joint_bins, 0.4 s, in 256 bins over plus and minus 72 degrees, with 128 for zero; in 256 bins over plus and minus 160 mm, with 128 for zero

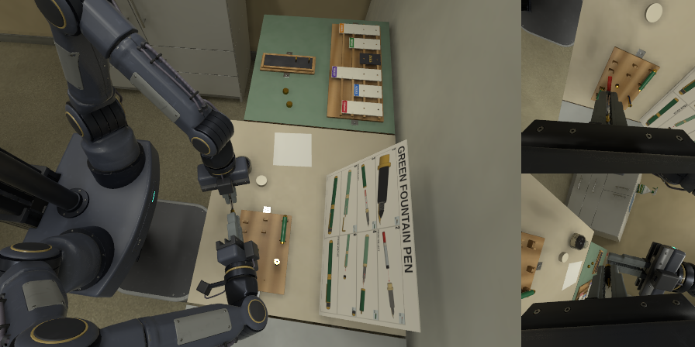R joints 3 49 1 90 50 78 -64, 456 -11 202, -30 92 -26, -40 13 91, 8. L joints -33 28 -14 106 0 45 -52, 437 45 196, 8 -25 -96, 95 31 0, 5. Torso joints 529. Base. Camera 575 -185 895, -9 40 -91, 99 14 -4

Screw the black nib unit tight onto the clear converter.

119 128 115 128 136 133 207 12 128 128 128 128 128 128 128 1 127 128 128 128
